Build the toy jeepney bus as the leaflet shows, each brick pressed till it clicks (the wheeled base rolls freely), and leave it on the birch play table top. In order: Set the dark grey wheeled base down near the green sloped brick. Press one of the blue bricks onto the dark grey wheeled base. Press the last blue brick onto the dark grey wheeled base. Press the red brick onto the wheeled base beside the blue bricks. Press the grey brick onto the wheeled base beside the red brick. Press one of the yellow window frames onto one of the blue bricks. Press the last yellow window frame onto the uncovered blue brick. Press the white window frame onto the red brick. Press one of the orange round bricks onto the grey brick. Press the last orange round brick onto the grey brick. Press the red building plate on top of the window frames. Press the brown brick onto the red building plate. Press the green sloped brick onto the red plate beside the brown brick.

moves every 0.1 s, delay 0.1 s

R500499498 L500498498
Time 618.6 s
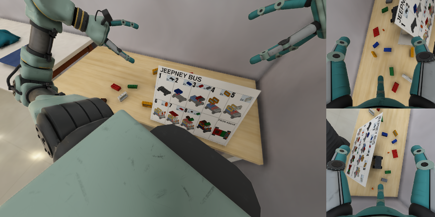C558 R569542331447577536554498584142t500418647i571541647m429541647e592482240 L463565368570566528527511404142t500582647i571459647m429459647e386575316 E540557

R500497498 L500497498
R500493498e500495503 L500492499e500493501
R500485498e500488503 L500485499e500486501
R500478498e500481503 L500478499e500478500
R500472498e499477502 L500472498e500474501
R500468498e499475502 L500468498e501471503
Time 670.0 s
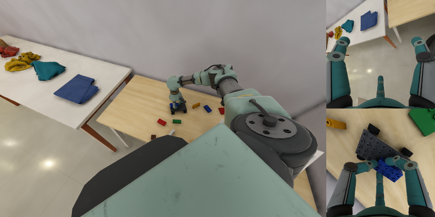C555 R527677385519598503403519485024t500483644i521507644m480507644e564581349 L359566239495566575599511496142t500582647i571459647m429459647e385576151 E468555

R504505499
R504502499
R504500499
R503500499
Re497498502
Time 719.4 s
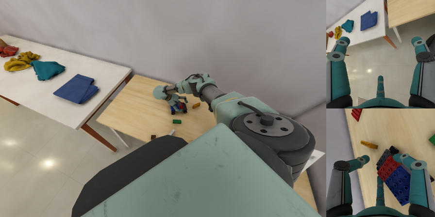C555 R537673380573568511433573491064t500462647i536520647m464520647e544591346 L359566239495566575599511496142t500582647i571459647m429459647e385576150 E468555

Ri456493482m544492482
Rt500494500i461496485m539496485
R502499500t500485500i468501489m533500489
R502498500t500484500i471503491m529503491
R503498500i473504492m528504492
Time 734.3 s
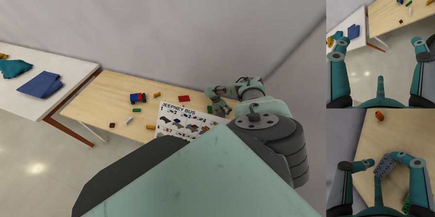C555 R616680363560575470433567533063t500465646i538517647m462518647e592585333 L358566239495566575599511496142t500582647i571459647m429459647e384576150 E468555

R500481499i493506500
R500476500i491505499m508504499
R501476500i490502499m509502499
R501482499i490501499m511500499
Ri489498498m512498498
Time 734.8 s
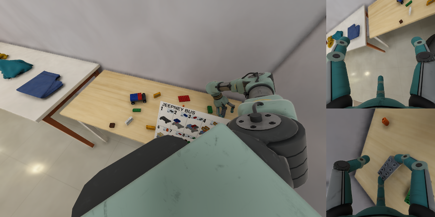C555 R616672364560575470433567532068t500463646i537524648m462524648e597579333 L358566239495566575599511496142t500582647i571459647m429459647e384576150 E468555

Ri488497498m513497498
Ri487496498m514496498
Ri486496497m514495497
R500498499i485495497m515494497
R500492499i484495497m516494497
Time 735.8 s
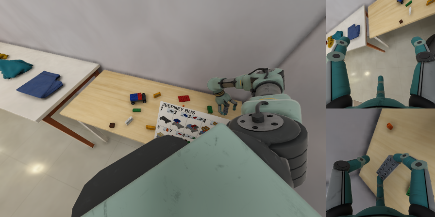C555 R616664364560575470433567533064t500463646i537520647m463519647e600574332 L358566239495566575599511496142t500582647i571459647m429459647e384576150 E468555

Rm521496495
Ri479495495m522496495
Ri478495495
Ri477495495m523496494
Ri476496494 B504503500
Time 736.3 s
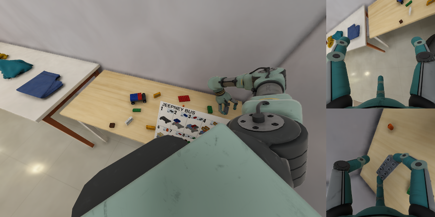C555 R615664364560575470433567532064t500463646i537519647m463519647e600573332 L358566239495566575599511496142t500582647i571459647m429459647e384576150 E468555

Ri475496494m524496494 B511509500
R499498499m525496494 B518515500
R496497500500500499500i474496493m526496493 B525521500
Ri473496493 B533527500
Ri472496493m527496493 B539533499
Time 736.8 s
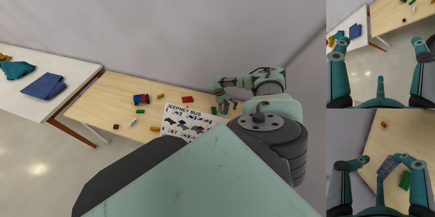C555 R614664364560575470433567533064t500463646i537519647m463519647e599573332 L358566239495566575599512496142t500582647i571459647m429459647e382576150 E468555

Rm528496492 B543536499
Ri471496492 B547539500
Ri470496492m529496492 B550542500
Rm530496491 B552544499
Ri469496491 B553544499
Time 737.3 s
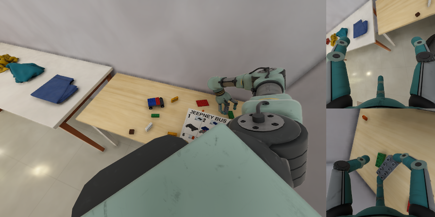C555 R615664364560574470433567532064t500463646i537519647m463519647e603574331 L358566239495566575599512496142t500582647i571459647m429459647e387575149 E468555

Ri468496491m531496491 B552543500
Rm532496490 B551542500
Ri467495490 B548540499
Ri466495490m533496490 B544537499
Rm534496489 B539533500
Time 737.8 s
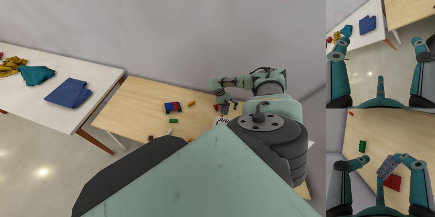C556 R616663363560574470433567532064t500463646i537519647m463519647e602573331 L359566239495566575599511496142t500582647i571459647m429459647e385576149 E468555

Ri465495489 B534528500
Ri464495489m535495489 B528523500
Ri464495488m536495488 B521517500
Ri463495488 B513511500
Rm537495487 B505505500
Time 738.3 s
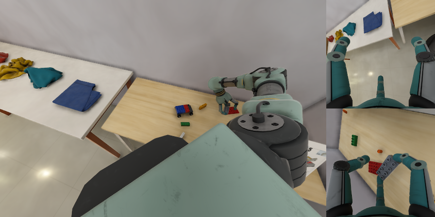C556 R617663363560574470433567532064t500463646i537519647m464519647e603573331 L359566238495566575599511496142t500582647i571459647m429459647e386576149 E468555

Ri462495487
Ri461495487m538495487
Ri461495486
Ri460494486m539495486
Rm540495485
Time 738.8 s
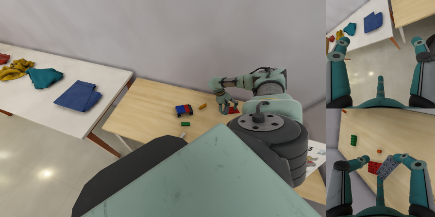C555 R615664364560574470433567533064t500463646i536519647m464519647e600574332 L358566239495566575599512496142t500582647i571459647m429459647e383576150 E468555

Ri459494485
Rm541494485
Ri458494484
Rm542494484
Ri457493483
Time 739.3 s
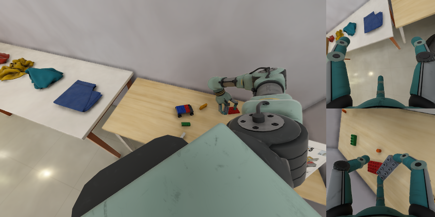C555 R616663363560574470433567533064t500463646i536519647m464519647e601573332 L359566239495566575599511496142t500582647i571459647m429459647e384576150 E468555

Rm543494483
Ri456493483
R498494502500499500500m544493482
R494485508500496500500i456494482
R484480515500492499500m544494482
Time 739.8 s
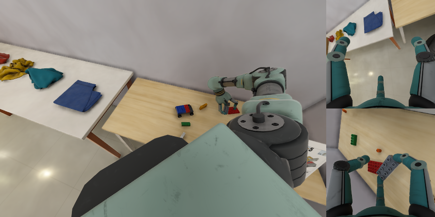C555 R614661365561574472432567531064t500463646i536520647m464520647e601573332 L358566239495566575599511496142t500582647i571459647m429459647e384576150 E468555

R467483520500487499500
R451489520500484499500
R442495517500482498500
R439498513500482498500i455494482
R438502509500481498500m545494482
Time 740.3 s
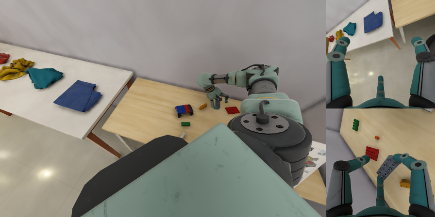C555 R592658374567573487428569513064t500463646i536520647m464520647e593574337 L358566239495566575599511496142t500582647i571459647m429459647e384576150 E468555

R439505507500481499500
R439508505500481499500i455494482
R440511504500482500500
R441516503501482500500i455495482m545495482
R448521502501484500500
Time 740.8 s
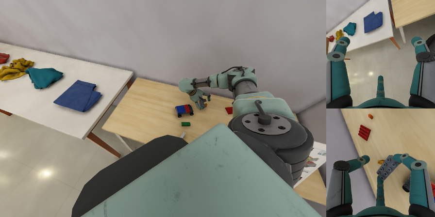C555 R568662377569572505428569495064t500463646i536520647m464520647e579581343 L359566239495566575599511496142t500582647i571459647m429459647e384576150 E468555

R461525500500487500500
R476523500500491500500
hold
R497506499
hold
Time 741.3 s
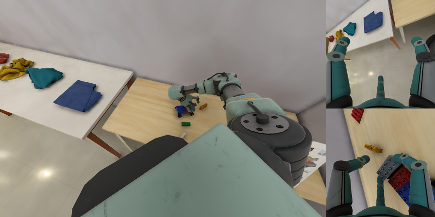C555 R557670377568572514430570485064t500463646i536520647m464520647e570588343 L359566239495566575599511496142t500582647i571459647m429459647e385576150 E468555

hold
hold
R499501500499500503500
R497502500498500505500i454495481
R498503500498500505500
R499503499
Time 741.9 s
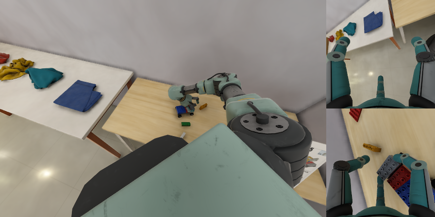C555 R556671377565574513427567485064t500463646i536521647m464520647e571588343 L359566239495566575599511496142t500582647i571459647m429459647e385576150 E468555

R501504499m546495481
R501503499
R501502499
R500502499
hold
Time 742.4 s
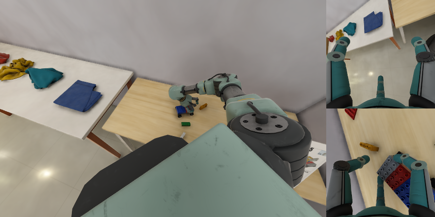C555 R556673377564575513426566484064t500463646i536521647m464521647e570589343 L359566239495566575599511496142t500582647i571459647m429459647e385576150 E468555

Rm546495481
hold
hold
Ri454495481
R502502500
R502505500m546496481
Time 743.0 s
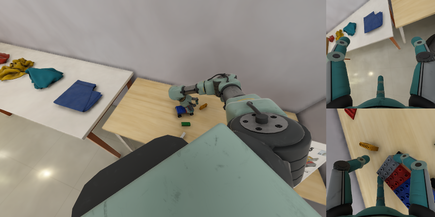C555 R556673377564576513426566484064t500463646i536521647m464520647e570589343 L359566239495566575599511496142t500582647i571459647m429459647e385576150 E468555

R502507499
R501510499
R501512499
R501514499i454497481
R502514499i453499482
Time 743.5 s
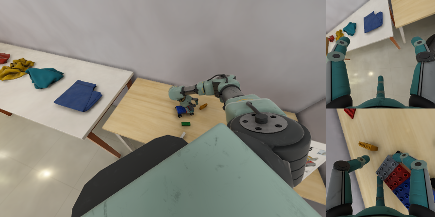C555 R556674378564575513426566484062t500463646i537517646m465517646e570590344 L359566239495566575599511496142t500582647i571459647m429459647e385576151 E468555

Ri453500482m545501483
R502508499500500500500
R502503498i453502483m544503484
R503499498i452503483m544504484
R504495499i452504483m545504484
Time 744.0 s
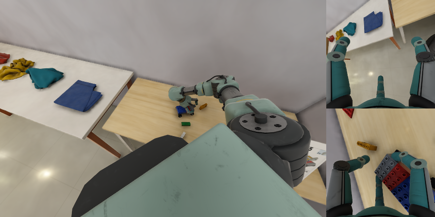C555 R556675378564576513426565484061t500463646i537514646m465515645e570590343 L359566239495566575599511496142t500582647i571459647m429459647e385576151 E468555

R504495499i452504482m545505484
R503496499i451504481m546504483
hold
Ri451500480m547500482
R501501499
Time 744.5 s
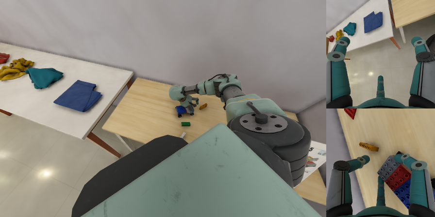C555 R557673377564576513426566484066t500463646i536523647m464523647e571589343 L359566239495566575599511496142t500582647i571459647m429459647e385576150 E468555

Ri451497479m547497481
Ri452496480m547496481
hold
Rm547495480
hold
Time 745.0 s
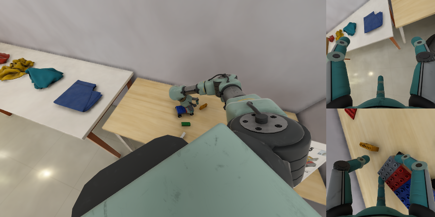C555 R557673377564575513426566484066t500463646i536524647m464523647e571589343 L359566239495566575599511496142t500582647i571459647m429459647e385576150 E468555

Ri453495480
R501500499m547494480
R502499500t500489500i460500485m539500485
Rt500483500i466504488m533504488
R503498500i468504489m531504489
Ri469504490m530503490
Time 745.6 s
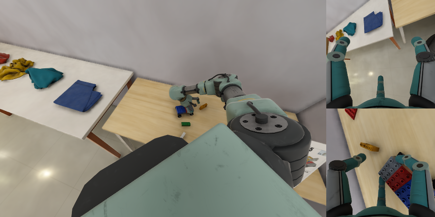C555 R557672377564575513426566484080t500448647i537528646m464528646e571589343 L359566239495566575599511496142t500582647i571459647m429459647e385576150 E468555

R503499500t500497500i470504490m529503491
R503499500i471502492m526500493
Rt500497500i475502494m523500495
Ri477501495m521499496
Ri479500496m519499497
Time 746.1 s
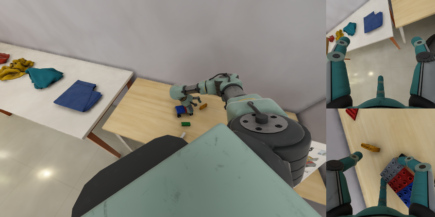C555 R558672377564575513426566484086t500444646i537533645m463532645e572588343 L359566239495566575599511496142t500582647i571459647m429459647e385576150 E468555

Ri481500497m517499498
Ri483500497m515498498
Ri485500498m513498499
Ri487500499m511498499
Ri489500499m509498500
Ri491499500m507498500
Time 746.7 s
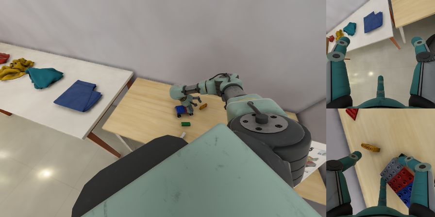C555 R558672377564575513426566484087t500443646i537533646m462531646e572588343 L359566239495566575599511496142t500582647i571459647m429459647e385576150 E468555

Ri493499500m505498500
Ri495499500m503499500
Ri497500500m502499500
Ri499500500m500500501
Ri501500501m498500501
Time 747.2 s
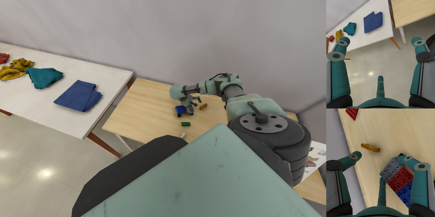C555 R558672377564575513426566484087t500443646i538531646m461530646e572588343 L359566239495566575599511496142t500582647i571459647m429459647e385576150 E468555

Ri503501501m496500501
Ri504501500m496502500
Ri508498500m492499500
Ri508497499m493499499
Ri507498499m494498499
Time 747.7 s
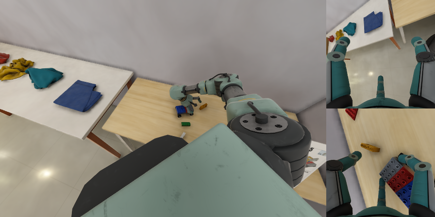C555 R558672377564575513426566484094t500443646i545529647m454529647e572588342 L359566239495566575599511496142t500582647i571459647m429459647e385576150 E468555

hold
R501496499i502500500
R501490499
R501484500t500509500i492495500m508496500
R501480500t500512500i489494500m511494500
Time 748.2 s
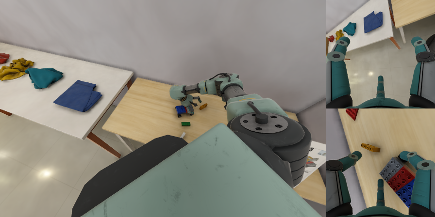C555 R557670377564575513426566484097t500443646i549529646m451528646e573587343 L359566239495566575599511496142t500582647i571459647m429459647e385576150 E468555

R501483499499500504500t500511500i489494500m511494500
R501490499498500510500t500511500i490494500m510494500
R501498499497501515500t500511500i490494500m510494500
R501502499497501518500t500511500i490494500m510494500
R500503499497501519500t500512500i490494500m510494500
